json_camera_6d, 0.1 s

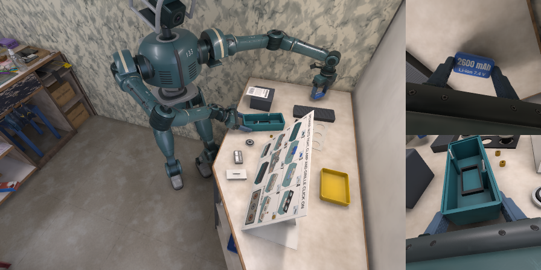R 232 -58 1132, 91 28 30, 0 74 -67, 80. L 643 -231 1223, 5 68 74, 92 -32 23, 69. Base. Camera 830, -6 -67 -74
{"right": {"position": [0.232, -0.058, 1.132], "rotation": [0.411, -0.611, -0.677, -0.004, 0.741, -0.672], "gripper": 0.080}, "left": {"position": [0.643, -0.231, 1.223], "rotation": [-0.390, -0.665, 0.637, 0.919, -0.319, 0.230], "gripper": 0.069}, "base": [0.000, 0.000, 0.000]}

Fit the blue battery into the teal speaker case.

{"right": {"position": [0.233, -0.056, 1.132], "rotation": [0.407, -0.612, -0.678, -0.005, 0.741, -0.672], "gripper": 0.070}, "left": {"position": [0.623, -0.213, 1.182], "rotation": [0.019, -0.736, 0.677, 0.999, -0.021, -0.050], "gripper": 0.060}, "base": [0.000, 0.000, 0.000]}
